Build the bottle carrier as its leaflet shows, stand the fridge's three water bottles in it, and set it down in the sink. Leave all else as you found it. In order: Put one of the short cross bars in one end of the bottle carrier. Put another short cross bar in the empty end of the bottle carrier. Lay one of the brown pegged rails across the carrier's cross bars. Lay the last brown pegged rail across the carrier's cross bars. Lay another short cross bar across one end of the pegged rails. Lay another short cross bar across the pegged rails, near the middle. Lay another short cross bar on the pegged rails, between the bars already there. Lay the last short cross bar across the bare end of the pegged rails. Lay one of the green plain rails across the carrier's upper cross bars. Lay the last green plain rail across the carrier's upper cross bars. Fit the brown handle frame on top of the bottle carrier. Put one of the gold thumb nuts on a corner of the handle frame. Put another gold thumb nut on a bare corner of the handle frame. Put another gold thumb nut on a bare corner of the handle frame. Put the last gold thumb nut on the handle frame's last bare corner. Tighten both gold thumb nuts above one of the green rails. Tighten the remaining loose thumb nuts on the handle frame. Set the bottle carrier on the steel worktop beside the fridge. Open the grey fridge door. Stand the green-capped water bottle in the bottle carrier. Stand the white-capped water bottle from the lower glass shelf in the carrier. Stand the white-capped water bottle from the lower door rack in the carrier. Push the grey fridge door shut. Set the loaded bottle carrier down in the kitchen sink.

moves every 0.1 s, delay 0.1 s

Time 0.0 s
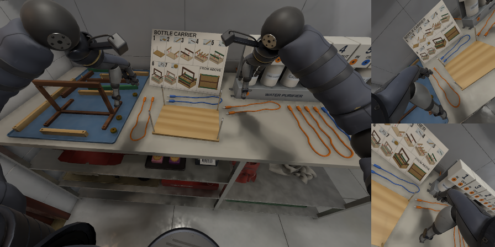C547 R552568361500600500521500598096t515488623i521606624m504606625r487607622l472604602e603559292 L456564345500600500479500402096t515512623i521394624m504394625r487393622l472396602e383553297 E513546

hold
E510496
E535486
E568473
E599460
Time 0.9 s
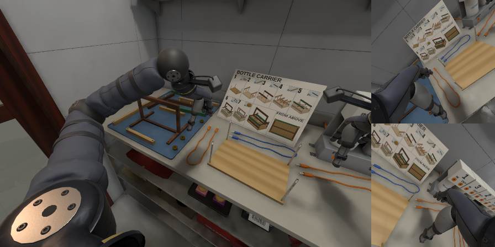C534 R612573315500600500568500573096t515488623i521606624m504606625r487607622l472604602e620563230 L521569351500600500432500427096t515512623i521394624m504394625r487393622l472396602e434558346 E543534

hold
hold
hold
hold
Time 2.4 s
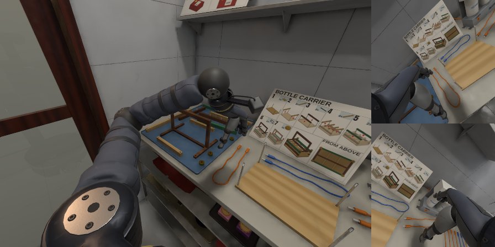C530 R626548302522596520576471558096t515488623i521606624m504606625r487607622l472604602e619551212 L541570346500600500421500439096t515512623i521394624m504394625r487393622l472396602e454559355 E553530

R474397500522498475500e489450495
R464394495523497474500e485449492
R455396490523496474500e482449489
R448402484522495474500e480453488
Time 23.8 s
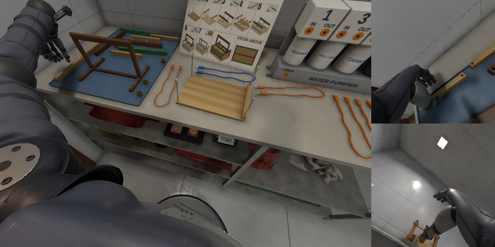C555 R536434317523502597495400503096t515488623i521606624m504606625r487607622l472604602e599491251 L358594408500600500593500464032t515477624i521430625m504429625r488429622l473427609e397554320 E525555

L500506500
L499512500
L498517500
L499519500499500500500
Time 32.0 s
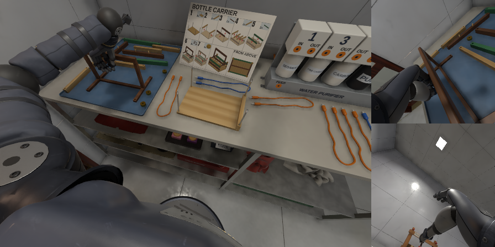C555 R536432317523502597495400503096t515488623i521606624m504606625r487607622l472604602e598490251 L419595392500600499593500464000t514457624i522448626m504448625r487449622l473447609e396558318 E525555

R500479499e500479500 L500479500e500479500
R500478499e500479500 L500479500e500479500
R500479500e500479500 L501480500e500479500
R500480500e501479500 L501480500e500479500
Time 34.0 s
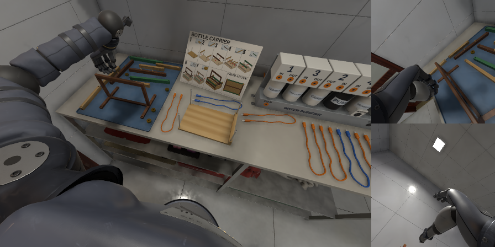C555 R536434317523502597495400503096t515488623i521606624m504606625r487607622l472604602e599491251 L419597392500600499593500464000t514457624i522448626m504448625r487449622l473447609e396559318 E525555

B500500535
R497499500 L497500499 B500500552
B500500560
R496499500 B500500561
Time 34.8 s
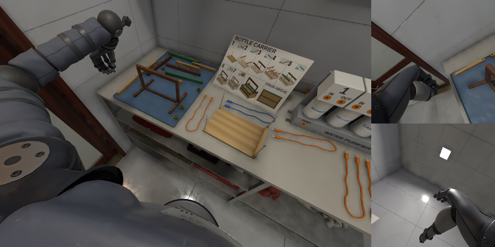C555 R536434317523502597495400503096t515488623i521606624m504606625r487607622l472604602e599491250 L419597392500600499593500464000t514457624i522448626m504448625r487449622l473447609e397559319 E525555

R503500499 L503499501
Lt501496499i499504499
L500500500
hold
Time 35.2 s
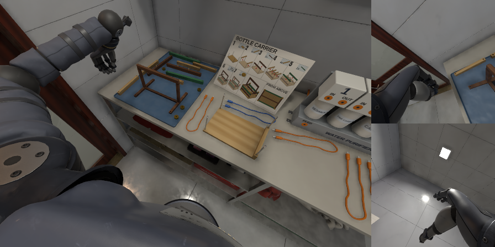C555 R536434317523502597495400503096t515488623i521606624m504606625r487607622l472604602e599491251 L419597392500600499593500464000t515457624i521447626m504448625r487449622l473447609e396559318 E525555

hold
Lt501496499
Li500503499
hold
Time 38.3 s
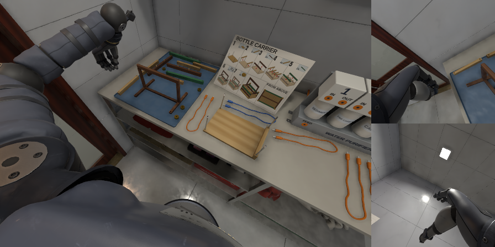C555 R536434317523502597495400503096t515488623i521606624m504606625r487607622l472604602e599491251 L427593391500600499593500462000t514457625i521448626m504448625r487449622l473447609e398559320 E525555

L562510488500505500500e525492520
L563513488500504500500e530490522
L562514488500504500500t500497499e532491521
L562513488500505500500e536492521
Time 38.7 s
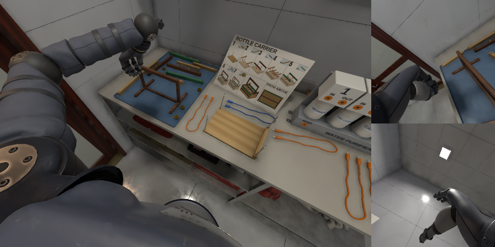C555 R536434317523502597495400503096t515488623i521606624m504606625r487607622l472604602e599491251 L453597386499600500590500456000t514457625i521448626m504448625r487449622l473447609e408556328 E525555

L563513487499505499500e540495520
L563513487499505499500e544490519
Re500499500 L563513488500505500500e548481517
L562513488500505500500e553477514
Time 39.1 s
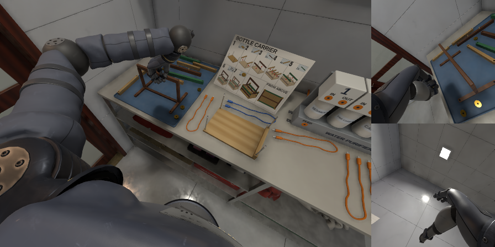C555 R536434317523502597495400503096t515488623i521606624m504606625r487607622l472604602e599491250 L480603380500600499586500450000t514457625i521448626m504448625r487449622l473447609e425553337 E525555

L562512488500504499500e557475510
L562513487500504499500e558477505
L562513488500505500500e559490501
L562512488500505500500
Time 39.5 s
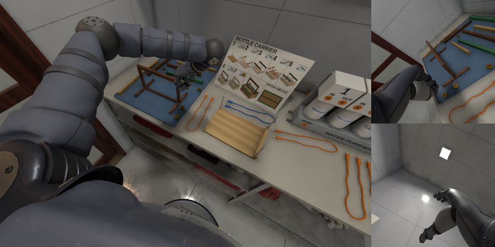C555 R536434317523502597495400503096t515488623i521606624m504606625r487607622l472604602e599491251 L506609375500600499583500444000t514457625i521448626m504448625r487449622l473447609e449543342 E525555

L562514488500505500500
L559515488500505499500
L553516489500504499500e550514488
L535517492e535512490
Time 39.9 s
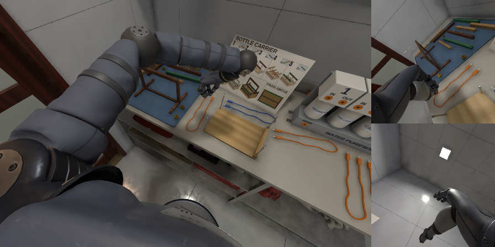C555 R536434317523502597495400503096t515488623i521606624m504606625r487607622l472604602e599491250 L532615371500600499579500439000t514457625i521448626m504448625r487449622l473447609e473547339 E525555

L516518496501501500500e518509494
L503512500e505506498
L499503501500501499500e499501501
Le498499500
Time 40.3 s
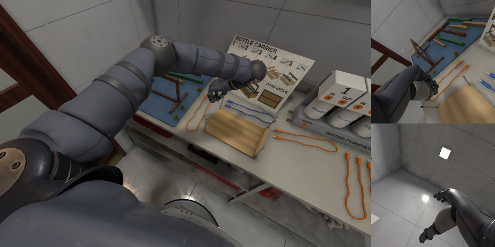C555 R536434317523502597495400503096t515488623i521606624m504606625r487607622l472604602e599491250 L539620369499600500578500438000t514457625i521448626m504448625r487449622l473447609e484551336 E525555

hold
hold
hold
hold
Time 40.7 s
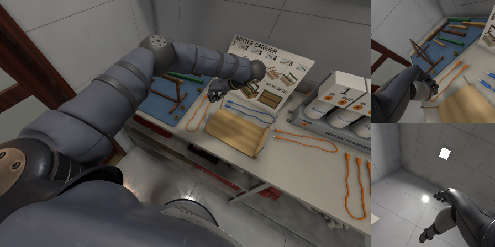C555 R536434317523502597495400503096t515488623i521606624m504606625r487607622l472604602e599491251 L539620369500600500578500437000t514457625i521448626m504448625r487449622l473447609e483551336 E525555

hold
hold
hold
hold
Lt501496499
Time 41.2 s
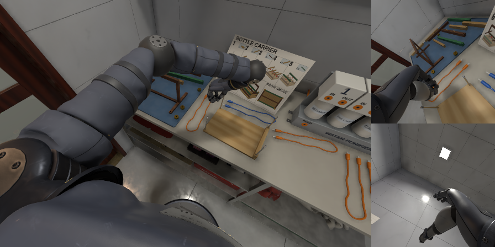C555 R536434317523502597495400503096t515488623i521606624m504606625r487607622l472604602e599491251 L539620369500600499578500437000t514457625i521448626m504448625r487449622l473447609e483551336 E525555

L500500500
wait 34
Lt501497499
hold
Lt501497498
hold
hold
L500498500t500496499
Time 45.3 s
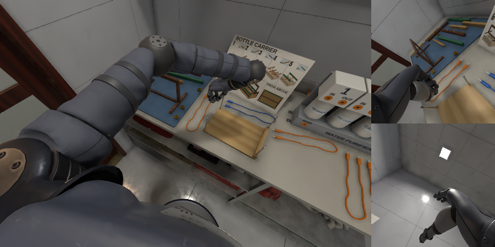C555 R536434317523502597495400503096t515488623i521606624m504606625r487607622l472604602e599491251 L539620369500600499578500437000t515458624i521448626m504448625r487449622l473447609e483551336 E525555

L500491499
L501484494
L502480478t501496499
L504481459
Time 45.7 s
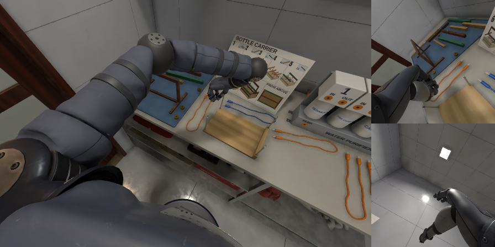C555 R536434317523502597495400503096t515488623i521606624m504606625r487607622l472604602e599491250 L539617368500600499578500437000t514457624i521448626m504448625r487449622l473447609e483549336 E525555

L506486446e505484497
L507491440e512476493
L507494438e518473489
L507495438e522475486
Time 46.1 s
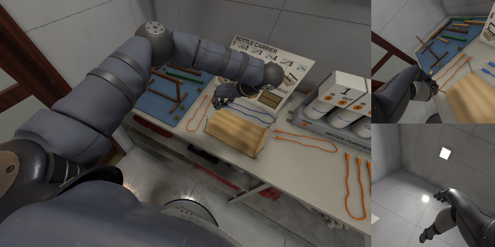C555 R536434317522502597495400503096t515488623i521606624m504606625r487607622l472604602e599491250 L541611348500600500578500437000t514457624i521448626m504448625r487449622l473447609e484542335 E525555

L506495440e521490488
L505495445e518508492
L504497458e513519496
L503498473e510518497
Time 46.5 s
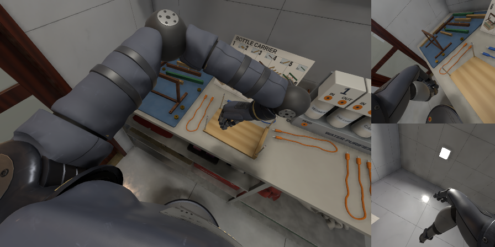C555 R536434317523502597495400503096t515488623i521606624m504606625r487607622l472604602e599491251 L544609323500600500578500437000t514457624i521448626m504448625r487449622l473447609e492538331 E525555

L501499487e504510499
L500500496e501504500
hold
hold
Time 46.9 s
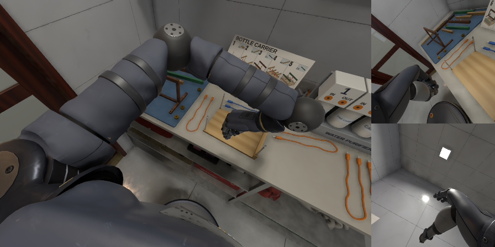C555 R536434317523502597495400503096t515488623i521606624m504606625r487607622l472604602e599491250 L544608316500600500578500437000t514457624i521448626m504448625r487449622l473447609e495542330 E525555

hold
B500500504
B500500511
B500500521
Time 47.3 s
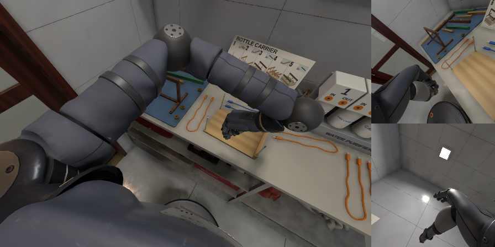C555 R536434317523502597495400503096t515488623i521606624m504606625r487607622l472604602e599491250 L544608316500600499578500437000t514457624i521448626m504448625r487449622l473447609e495543331 E525555

B500500530
B500500538
R498500501 B500500545
B500500551
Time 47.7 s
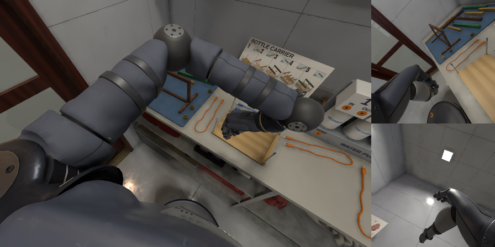C555 R536434317522502597495400503096t515488623i521606624m504606625r487607622l472604602e599491249 L544608316500600499578500437000t514457624i521448626m504448625r487449622l473447609e496543330 E525555

R499500500 L499500500500499500500 B500500558
B500500564
R498500500 B500500570
B500500574
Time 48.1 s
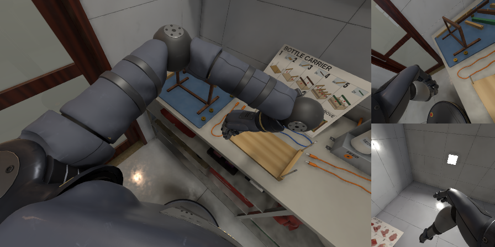C555 R536434317523502597495400503096t515488623i521606624m504606625r487607622l472604602e599491248 L544608316500600500578500438000t514457624i521448626m504448625r487449622l473447609e497543331 E525555

B500500578
L499499500 B500500581
B500500583
B500500584
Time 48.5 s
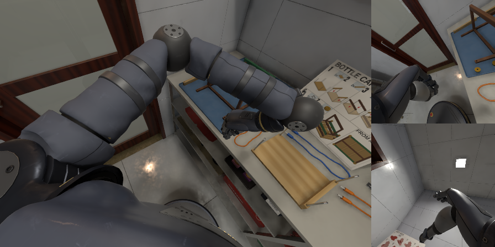C555 R536435317523502597495400503096t515488623i521606624m504606625r487607622l472604602e599491247 L544608316500600499578500438000t514457624i521448626m504448625r487449622l473447609e498543330 E525555

B500500585
R499500500 B500500585
B500500584
B500500581
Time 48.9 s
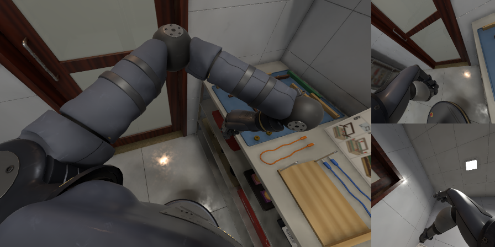C555 R536435317523502597495400503096t515488623i521606624m504606625r487607622l472604602e599491247 L544608316500600499578500438000t514457624i521448626m504448625r487449622l473447609e498543330 E525555

B500500578
B500500574
B500500569
B500500564
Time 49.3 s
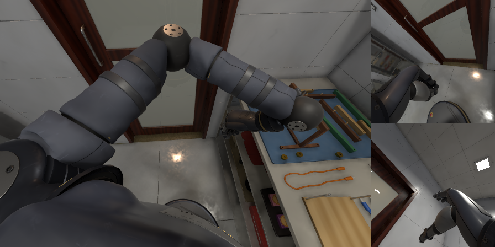C555 R536435317523502597495400503096t515488623i521606624m504606625r487607622l472604602e599491248 L544608316500600499578500438000t514457624i521448626m504448625r487449622l473447609e497543330 E525555

B500500558
B500500551
B500500543
R501499498 L501500499 B500500536
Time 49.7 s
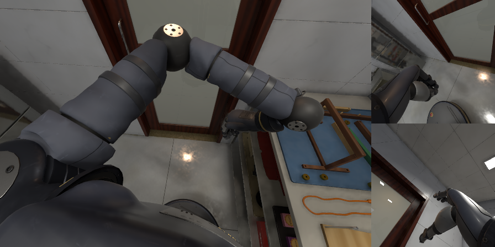C555 R536435317523502597495400503096t515488623i521606624m504606625r487607622l472604602e599491249 L544608316500600499578500438000t514457624i521448626m504448625r487449622l473447609e496543330 E525555

B500500529
B500500520
R501500500 B500500511
R502500499 L501500499500501500500 B501500504
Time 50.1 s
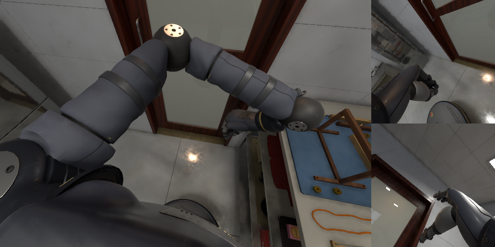C555 R536434317523502597495400503096t515488623i521606624m504606625r487607622l472604602e599491250 L544608316500600499578500438000t514457624i521448626m504448625r487449622l473447609e495543330 E525555

R502500499 B507500500
B517500499
B527500499
B536500500
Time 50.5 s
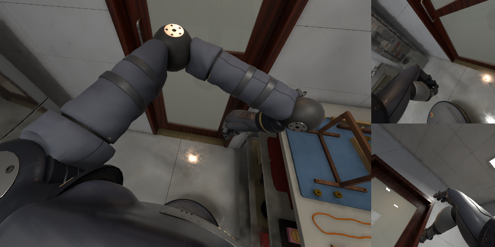C555 R536434317523501597495400503096t515488623i521606624m504606625r487607622l472604602e599491251 L545608316500600500578500437000t514457624i521448626m504448625r487449622l473447609e495543331 E525555

B545500500
B553500500
B559500500
B564500500
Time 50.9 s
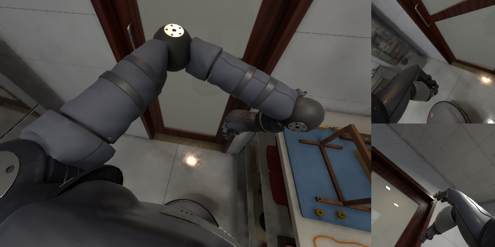C555 R536434317523502597495400503096t515488623i521606624m504606625r487607622l472604602e598491248 L545608316500600500578500437000t514457624i521448626m504448625r487449622l473447609e494543328 E525555

B567500500
B569500500
B570500501
L500500500 B569500501
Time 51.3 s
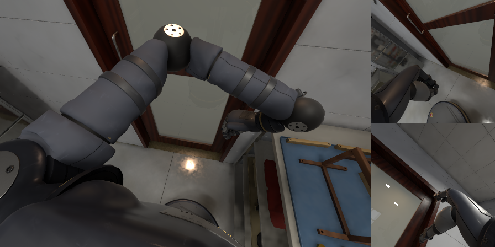C555 R536434317523502597495400503096t515488623i521606624m504606625r487607622l472604602e597491247 L544608316500600499578500437000t514457624i521448626m504448625r487449622l473447609e493543327 E525555

B567500500
B563500500
B558500500
B551500500
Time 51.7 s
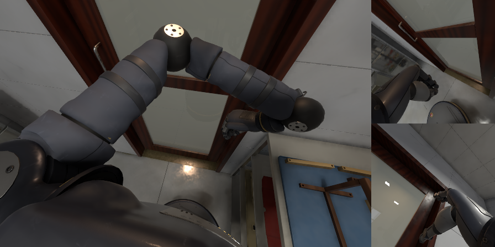C555 R536435317523502597495400503096t515488623i521606624m504606625r487607622l472604602e597491247 L544608316500600499578500437000t514457624i521448626m504448625r487449622l473447609e493543327 E525555

B543500500
B535500500
B526500500
B516500500
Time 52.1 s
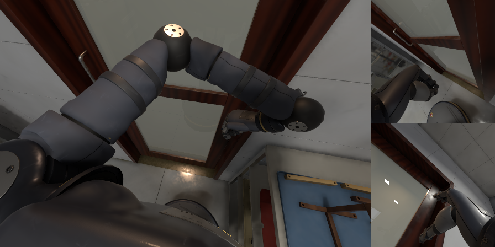C555 R536435317522502597495400503096t515488623i521606624m504606625r487607622l472604602e598491249 L544608316500600499578500437000t514457624i521448626m504448625r487449622l473447609e494543328 E525555

hold
B500500497
B499500492
B500500487
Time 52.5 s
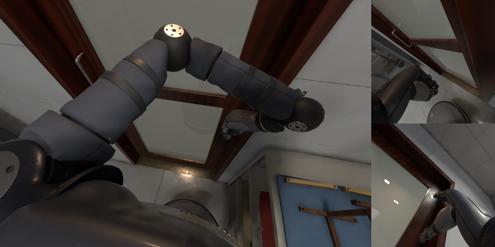C555 R536434317522502597495400503096t515488623i521606624m504606625r487607622l472604602e599491251 L545608316500600499578500437000t514457624i521448626m504448625r487449622l473447609e495543330 E525555

B500500481
B500500476
B500500471
B500500466
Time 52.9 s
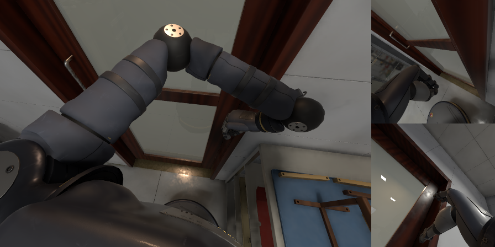C555 R536435317523502597495400503096t515488623i521606624m504606625r487607622l472604602e598491251 L545608316500600499578500437000t514457624i521448626m504448625r487449622l473447609e493543330 E525555

L500499498 B500500461
B500500457
R502500500 L501500500 B500500453
B500500448
